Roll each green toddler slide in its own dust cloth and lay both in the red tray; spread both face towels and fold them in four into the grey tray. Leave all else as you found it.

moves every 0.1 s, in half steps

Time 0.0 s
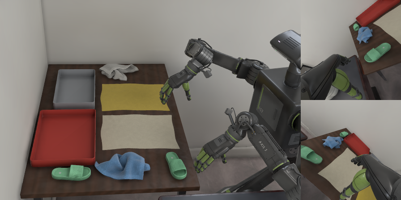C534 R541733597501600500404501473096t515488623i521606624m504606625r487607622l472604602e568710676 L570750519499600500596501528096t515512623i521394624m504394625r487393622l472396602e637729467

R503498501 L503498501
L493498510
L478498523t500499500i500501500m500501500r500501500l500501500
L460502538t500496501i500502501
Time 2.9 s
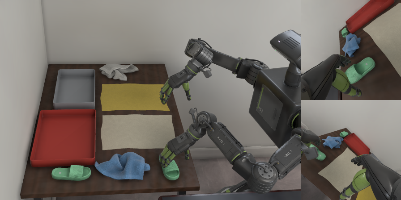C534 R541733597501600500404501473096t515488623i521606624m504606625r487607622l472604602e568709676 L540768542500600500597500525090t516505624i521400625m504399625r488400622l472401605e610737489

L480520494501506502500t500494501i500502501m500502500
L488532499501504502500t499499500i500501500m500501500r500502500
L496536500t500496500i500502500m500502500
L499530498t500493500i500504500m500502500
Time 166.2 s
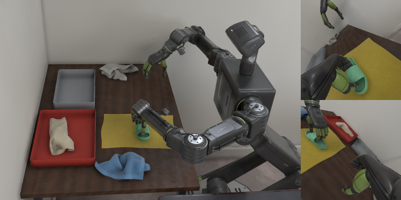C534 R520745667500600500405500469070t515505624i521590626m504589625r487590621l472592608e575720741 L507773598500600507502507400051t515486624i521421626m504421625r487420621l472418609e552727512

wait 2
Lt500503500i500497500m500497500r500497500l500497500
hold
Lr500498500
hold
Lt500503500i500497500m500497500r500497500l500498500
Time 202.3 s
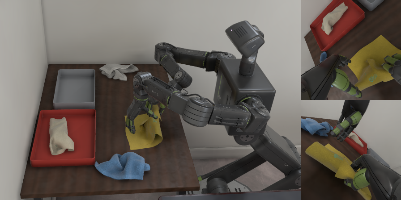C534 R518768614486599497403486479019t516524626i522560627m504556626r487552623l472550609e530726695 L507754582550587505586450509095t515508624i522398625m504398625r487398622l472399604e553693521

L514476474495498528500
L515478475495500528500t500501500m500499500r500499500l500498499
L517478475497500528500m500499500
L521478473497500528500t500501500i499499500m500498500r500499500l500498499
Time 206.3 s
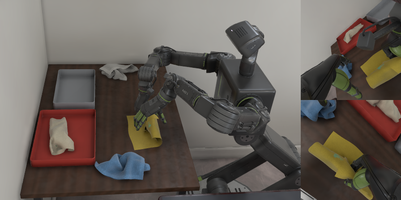C534 R516770613561579505423561481019t516524626i522560627m504556626r487552623l472550609e528728688 L514745571509600501599491511096t515510624i521398625m504396626r487395622l472397603e570686505

R496504502502500479500
R498504501502500479500
R497504499502500479500
R497504499502500479500
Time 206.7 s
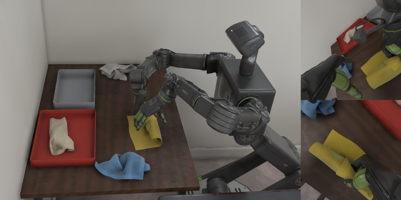C534 R516771613571570506432571482019t516524626i522560627m504556626r487552623l472550609e528730685 L514745571509600501599491511096t515510624i521398625m504396626r487395622l472397603e570686505

R498504501503500479500
R498506501503500479500
R498506501502500479500e494494478
R498506501502500479500
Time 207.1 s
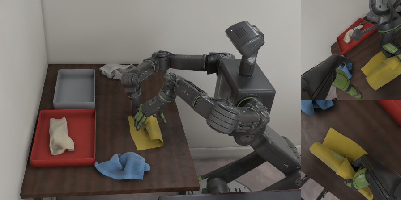C534 R515772613583555508446583484019t516524626i522560627m504556626r487552623l472550609e527731680 L514745571509600501599491511096t515510624i521398625m504396626r487395622l472397603e570686505

R496504502502500479500e495496476
R498506501503500477500e496494473
R498506501502500479500e497494475
R500506500501500484500
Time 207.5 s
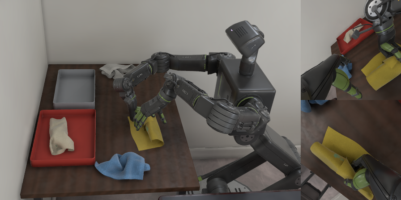C534 R515773613590542508459590485019t516524626i522560627m504556626r487552623l472550609e526730675 L514745571509600501599491511096t515510624i521398625m504396626r487395622l472397603e570686505

R500504500501500488500e499494483
hold
hold
hold
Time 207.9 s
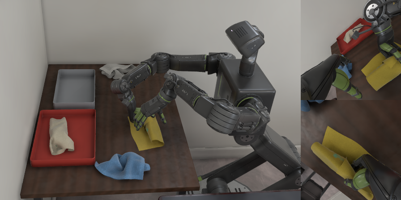C534 R515774613592538508464592485019t516524626i522560627m504556626r487552623l472550609e526729673 L514745571509600501599491511096t515510624i521398625m504396626r487395622l472397603e570686505

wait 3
R502498504
hold
R502498504
hold
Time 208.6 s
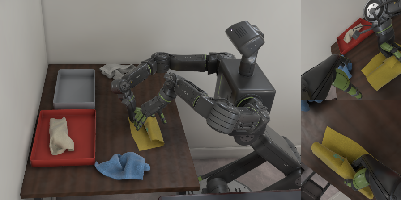C534 R514774613592538508464592486019t516524626i522560627m504556626r487552623l472550609e526729673 L514745571509600501599491511096t515510624i521398625m504396626r487395622l472397603e570686505

hold
hold
L507498510500500504500
L513500523498500510500
L519504536498500514500
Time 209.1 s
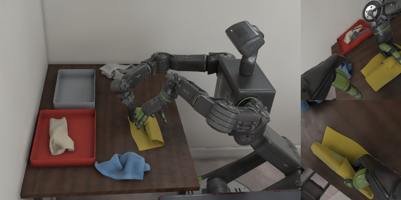C534 R514774613592538508464592486019t516524626i522560627m504556626r487552623l472550609e526729673 L515745573506600501599494511096t515510624i521398625m504396626r487395622l472397603e570685506

L522508543497498517500e486480531
L523512545497498517500e482478537
L522514543498498519500
L518516538498498519500
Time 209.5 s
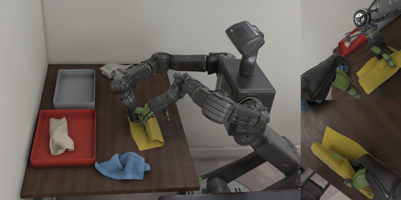C534 R514774613592538508464592485019t516524626i522560627m504556626r487552623l472550609e526729673 L519748582492600499599508512096t515510624i521398625m504396626r487395622l472397603e566681514

L514520535497496517500
L510522535499496516500
L504522533499498516500m500501500r500501500
L502526532497498512500
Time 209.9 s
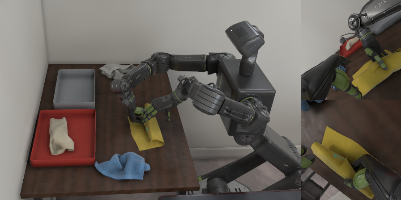C534 R514774613592538508464592485019t516524626i522560627m504556626r487552623l472550609e526729673 L520753590479598497597521514096t515510624i521398625m504396626r487396622l472397603e559681524

L501530530498498510500t500498501m500499500
L500534529499500507500t500499500i500499500m500501500e469514547
L498538525499500507500t500497501m501500500r500501500l500501501e471518546
L499540516499498507500t500493502i500501500m500501500e472524539
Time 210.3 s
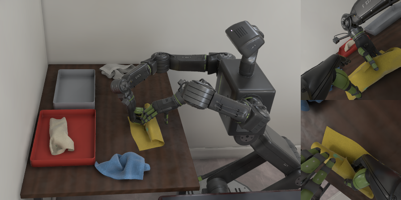C534 R514774613592538508464592485019t516524626i522560627m504556626r487552623l472550609e526729673 L519761596473596496595527515096t515509624i521397625m504396626r487397622l472398603e552684535

L501540506500498504500t500498500i500503500m500503500r500503500l500502501
L498542501t500498501i500502501m500501500e475544512
L497540499499500503500t500501499i500501500m500503500r500502500e473554499
L499534498t500498500i500503500m500501500r500501500l500501501
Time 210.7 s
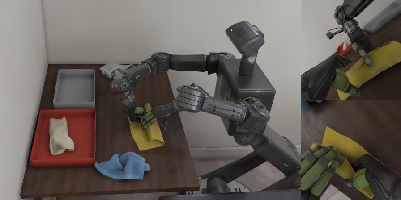C534 R514774613592538508464592485019t516524626i522560627m504556626r487552623l472550609e526729673 L518769597471596495594529516091t515505625i521399626m504398626r487399622l472400604e546693538

L500524500500500500500t500501500i500501500m500502500
L500510500t500501500
hold
L502498499
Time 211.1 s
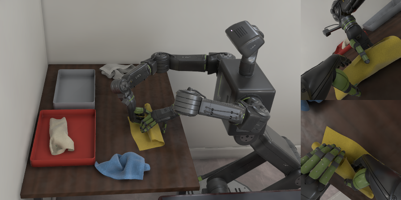C534 R514774613592538508464592485019t516524626i522560627m504556626r487552623l472550609e526729673 L518773597471596495594529516090t515505625i520401626m504400625r487400622l472402606e545696538

hold
Lt500497500i501504500m500504500r500504500l500504502
Lt500496500
Lm500505500r500505500l500504502
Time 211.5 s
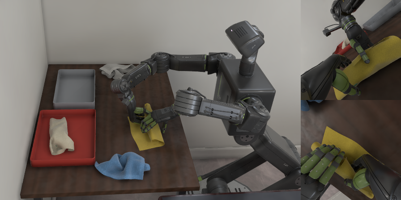C534 R514774613592538508464592485019t516524626i522560627m504556626r487552623l472550609e526729673 L518773597471596495594529516083t515502625i521405626m504404625r487403622l472405607e545696538

Lt500497500i500503500m500505500r500505500l500504502
Lt500497500i500504500m500505500r500505500l500504502
Lt500497500m500505500r500505500l500504501
Lt500497500i500503500m500505500r500505500l500506501
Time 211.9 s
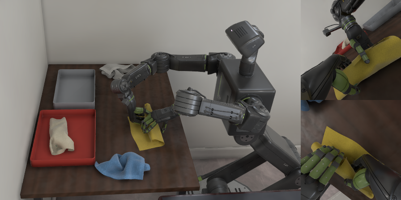C534 R514774613592538508464592485019t516524626i522560627m504556626r487552623l472550609e526729673 L518773597471596495594529516074t515498625i521408626m504410625r488410622l473413610e545696538

Lt500497500i500503500m500505500r500505500l500503500
Li500503500m500505500r500505500l500500499
Lt500497500i500503500m500505500r500505500l500497498
Li500503500m500505500r500505500l499497498
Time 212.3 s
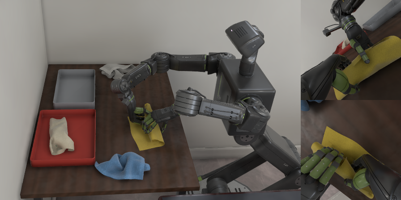C534 R514774613592538508464592485019t516524626i522560627m504556626r487552623l472550609e526729673 L518773597471596495594529516066t515495625i521412626m504416625r488416622l474418611e545696538

Lt500497500i500504500m500505500r500505500l499497498
Lm500505500r500505500l499494498
Lt500497500i500504500m500505500r500505500l499492498
Li500504500m500506500r500505500
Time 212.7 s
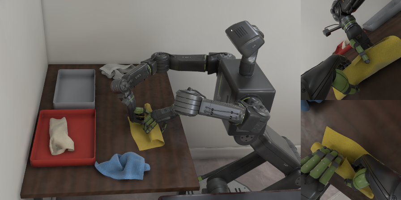C534 R514774613592538508464592485019t516524626i522560627m504556626r487552623l472550609e526729673 L518773597471596495594529516062t515495625i521417626m504419626r488422622l473413610e545696538

Li500504500r500505500
Lt499500500i500504500m500506499r500505500
Li500505500m500507499r500506500
Lt499500500i500505500
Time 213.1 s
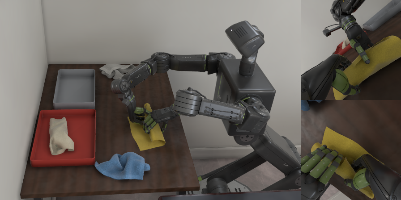C534 R515774613592538509464592485019t516524626i522560627m504556626r487551622l472550609e526729673 L518773597471596495594529516062t516499624i521421626m504423626r487426622l472410609e545696538

R500498500500500500500 Li500506500m500506500r500506500
Lt499499500i500506499m500506499r500506499
Lt499499500i500506499m500507499r500507499
Li500507499m500507499r500507499
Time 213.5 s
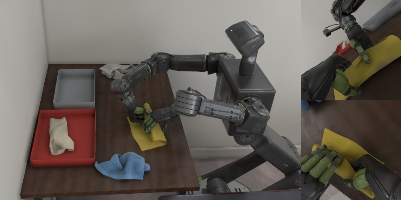C534 R515774614592537509464592485019t515524626i522560627m504556626r487551622l472550609e526729673 L518773597471596495594529516062t517502624i521424625m503427626r487431622l472410609e545696538

Li500505500
Rt501527493 Li500505500m501507499r501506500
Lt498497500i500506500r501506500
Lm501502499r501507499
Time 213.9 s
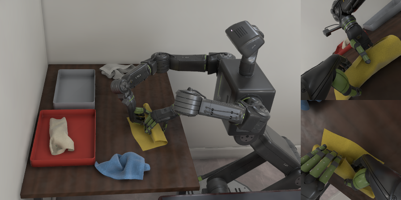C534 R515774614592537509464592485019t515524626i522560627m504556626r487551622l472550609e526729673 L518773597471596495594529516061t518504624i521426626m504429626r487434623l472410609e545696538

Rt501528492m501493497 Li500507500r500503499
Lt497493501i500504499m500503499r500501499
Lt497488501i500507498m500505499r500502499
Lt498483501i500509497m500506498r501503499
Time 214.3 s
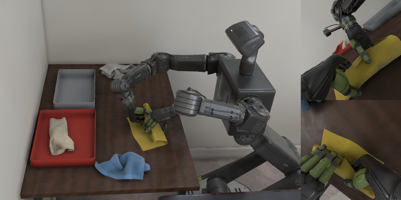C534 R514774614592537509464592485019t515524626i522560627m504556626r487551622l472550609e526729673 L518773597471596495594529516061t518503624i521426626m504429626r487433622l472410609e545696538

Li500509498r501504499
Lt498484501
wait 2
R502496499t501527493i498486495r501497499
Rt501520495i499492497m500498498r500503500l499505501
R504494500501500502500t500510498i499501498m500506499r500509500l500509500
R504494500t500507498i500503498m500507499r500511499l500511500
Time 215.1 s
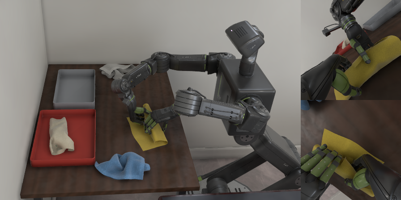C534 R515773614592538509463592486020t515526625i521563626m504560626r487557622l472557609e526729674 L518773597471596495594529516061t518503624i521426626m504429626r488433622l472410609e545696538

R504492500t500502498i500506498m500510499r501509499l500511500
R504492498t500501499r500508500l500509500
R502492499499498503500t500497499i500507499m500506500r500508500l500509500 Lm500506499
R503494501t500494500i500506500m500505500r500508500l501509500
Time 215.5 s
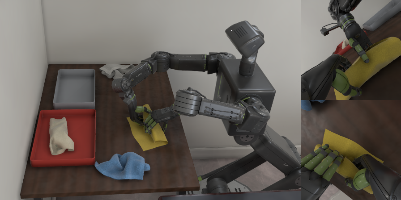C534 R515772613592539510462591485028t515526624i521570624m504569625r487568622l472569609e526728674 L518773597471596495594529516061t518504624i521426626m504429626r488434622l472410609e545696538

R503494501r500506500l501507500
R502492499501500502500t500494501i500504501m500505500r500506500l501506500
R493490499500500509500
R482490499500498513500t500495500i500504500m500505500r500505500l500505500
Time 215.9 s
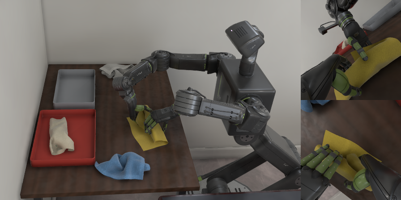C534 R514771613590543510459590485040t515520625i521575625m504574625r487575622l473577609e526727674 L518773597471596495594529516061t518504624i521426626m504429626r488434622l472410609e545696538

R471490500499500516500i500503500
R467492500499500516500t500496500i500504500m500504500r500504500l500504500
R470490503497500517500t500497500
R478486506497500521500t500497500i500503500m500503500r500503500l500503500
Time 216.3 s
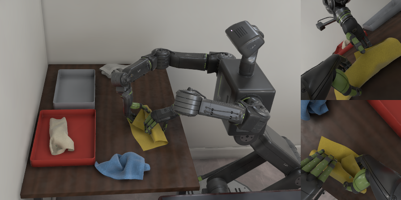C534 R506770614584554509448584483049t515515624i521579625m504579625r487579622l473581609e526724674 L518773597471596495594529516061t518504624i521426626m504429626r488434622l472410609e545696538

R483478512496498524500
R488474517495498527500t500497500i500502500m500502500r500502500l500503500
R490472522495498528500
R492470526495498528500t500497500i500502500m500502500r500502500l500502500
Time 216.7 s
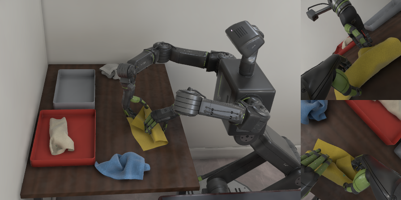C534 R503766617572568509434572480053t515513624i521581625m504581625r487581622l472584609e527719682 L518773597471596495594529516061t518504624i521426626m504429626r488434622l472410609e545696538

R496466524495498527500i500502500m500502500r500502500
R501468522495498527500t500497500i500503500m500503500r500503500l500502500
R504468518495496527500
R508468516496494526500t500497500i500503500m500503500r500503500l500502500
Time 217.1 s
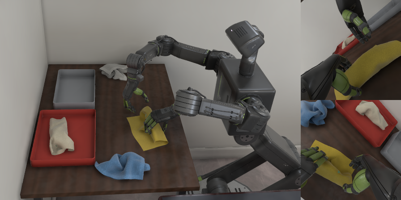C534 R502759622555583507420554475060t514509624i521584625m504584625r487585622l472587609e530715692 L518773597471596495594529516061t518504624i521426626m504429626r488434622l472410609e545696538

R512466517497496528500l500502500
R518468516497496528500t501497500i500503500m500503500r500503500l500502500
R521466517497494528500
R523466516499494527500t500497500i500503500m500503500r500503500l500502499
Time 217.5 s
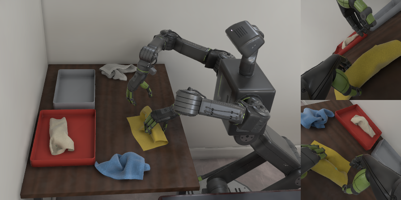C534 R505752626535593507411536471066t515507624i521587625m504587625r487588622l472589609e534711701 L518773597471596495594529516061t518504624i521426626m504429626r488434622l472410609e545696538

R526464514496496526500t500498500
R530464513496496526500t500498500m500502500l500502499
R527470512498496521500
R521480508500496513500e515484517
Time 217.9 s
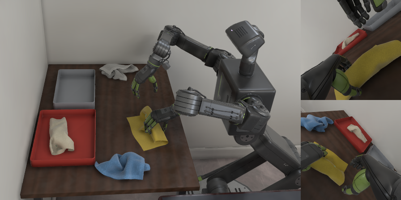C534 R510746629518598506407519468070t515505624i521589625m504589625r487589622l473588610e539707708 L518773597471596495594529516061t518504624i521426626m504429626r488434622l472410609e545696538

R511488504499498507500
hold
hold
hold
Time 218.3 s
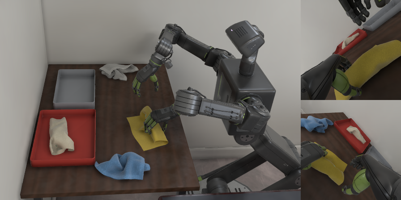C534 R510745629516599505407517467070t515505624i521589625m504589625r487589622l473588610e540706709 L518773597471596495594529516061t518504624i521426626m504429626r488434622l472410609e545696538

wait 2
R503498497
hold
R503498497
hold
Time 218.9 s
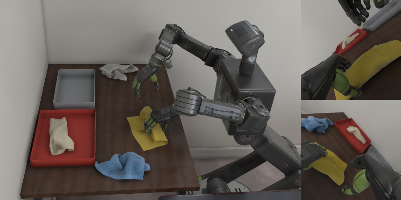C534 R510745629516598505407517467070t515505624i521589625m504589625r487589622l473588610e540706709 L518773597471596495594529516061t518504624i521426626m504429626r488434622l472410609e545696538

hold
hold
R504496498501500502500 L500496500502500495500
R504496500 L499496498501500488500
R506494499500500504500 L499494498503500483500
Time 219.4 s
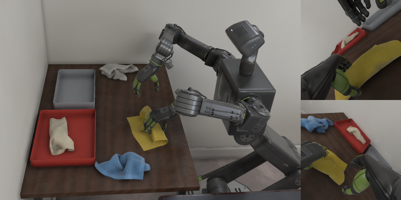C534 R510745629516599506407517467070t515505624i521589625m504589625r487589622l473588610e540706709 L518773597474596495595527516061t518504624i521426626m504429626r488434622l472410609e545695537

R508494498498500505500 L497492499503502479500
R508494498496498506500 L497490497504502476500
R509496500497498508500 L497490499506500475500
R507496501499500507500 L497492499504500476500
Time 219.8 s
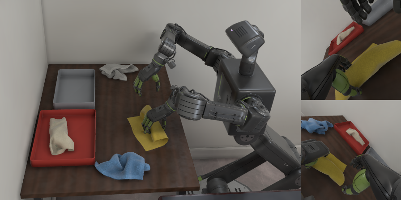C534 R512744629511599504407511466070t515505624i521589625m504589625r487589622l473588610e541706711 L518772597493600498598507516061t518504624i521426626m504429626r488434622l472410609e548695531

R507496501498500505500 L497494499504502476500
R507496501498498505500 L497494499504502476500e507498486
R506496499498498505500 L497492499504500476500
R506494499498500505500 L496492500504500476500
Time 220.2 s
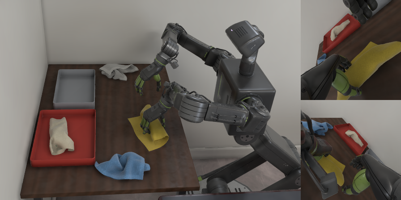C534 R512744629507600502406507465070t515505624i521589625m504589625r487589622l473588610e542706712 L517771597511599501598489515061t518504624i521426626m504429626r488434622l472410609e549695528

R508496498498500505500 L497496499504502476500
R506496499498498505500 L497496499504502476500
R506496499498498505500 L497494497504502476500
R506496499498500505500 L497494497504502476500
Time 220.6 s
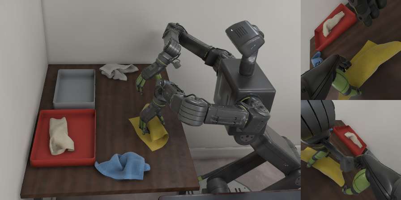C534 R513743629502600501407503465070t515505624i521589625m504589625r487589622l473588610e543706713 L517770597530595504594470513061t518504624i521426626m504429626r488434622l472410609e549697526

R506496499498500505500 L497496499504500476500
R506496499498500505500 L497496499502500475500
R506496499498500505500 L497496499502502475500
R506496499 L497496499504502476500
